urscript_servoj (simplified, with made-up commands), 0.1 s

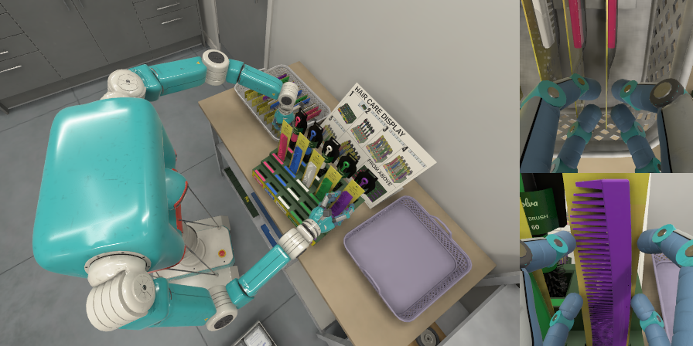R joints 25 14 -16 96 20 -25 138, 629 -133 214, 90 43 -4, 27 -64 -72, 63, tips 0 -38 122, 38 0 123, 0 39 123, -37 0 123. L joints 67 43 -73 59 -96 75 3, 572 311 51, 0 0 -100, 91 -42 1, 16, tips 0 15 123, 15 0 123, 0 -15 123, -14 0 123. Torso joints 505. Base. Camera 276 -353 981, 14 44 -89, 97 -23 4
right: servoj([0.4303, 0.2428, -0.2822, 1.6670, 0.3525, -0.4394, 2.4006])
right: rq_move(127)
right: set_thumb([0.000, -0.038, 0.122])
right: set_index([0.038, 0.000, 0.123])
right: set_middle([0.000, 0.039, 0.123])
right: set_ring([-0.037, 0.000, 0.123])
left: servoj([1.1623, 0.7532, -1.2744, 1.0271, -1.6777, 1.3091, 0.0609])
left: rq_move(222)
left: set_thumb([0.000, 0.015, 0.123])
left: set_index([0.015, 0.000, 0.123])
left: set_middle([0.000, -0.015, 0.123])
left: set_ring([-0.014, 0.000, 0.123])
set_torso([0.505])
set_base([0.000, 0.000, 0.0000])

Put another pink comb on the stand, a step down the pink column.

right: servoj([0.4306, 0.2427, -0.2819, 1.6681, 0.3521, -0.4405, 2.4007])
right: rq_move(157)
right: set_thumb([0.000, -0.016, 0.115])
right: set_index([0.007, 0.000, 0.111])
right: set_middle([0.000, 0.007, 0.111])
right: set_ring([-0.006, 0.000, 0.111])
left: servoj([1.1607, 0.7548, -1.2748, 1.0317, -1.6790, 1.3075, 0.0637])
left: set_thumb([0.000, 0.015, 0.122])
